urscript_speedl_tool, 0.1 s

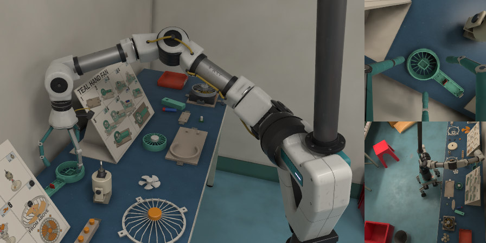R -324 699 916, 0 100 1, -23 1 -97, 109, tips 0 -61 200, 53 30 200, -53 31 200. Base. Camera 760, 4 49 87, 100 -8 0

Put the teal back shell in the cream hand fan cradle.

speedl(in_tool([0.006, -0.027, 0.036, 0.00, 0.00, 0.00]), a=5)
rq_move(99)
set_thumb([0.000, 0.018, 0.002])
set_index([-0.011, -0.007, 0.003])
set_middle([0.012, -0.010, 0.004])
set_base([0.000, 0.000, 0.00])
